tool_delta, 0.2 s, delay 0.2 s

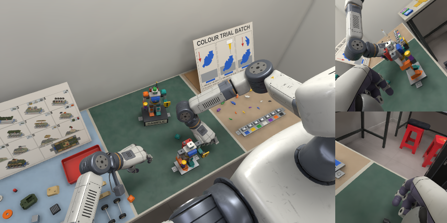R 241 913 567, 28 91 30, 66 4 -75, 18, tips 17 24 106, 17 70 108, 6 43 74, -10 40 66, -21 39 59. L -53 808 366, 21 97 15, -79 26 -56, 25, tips 14 -19 124, 15 -75 125, 6 -43 74, -10 -40 66, -21 -39 59. Base. Camera 960, 4 79 61, 100 -5 0

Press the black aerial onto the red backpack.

R495500511500503500501t500501500i500500500m500500500r500500500l500500499 L500500500500500500499t500500500i500500500m500500500r500500500l500500500 B500500500
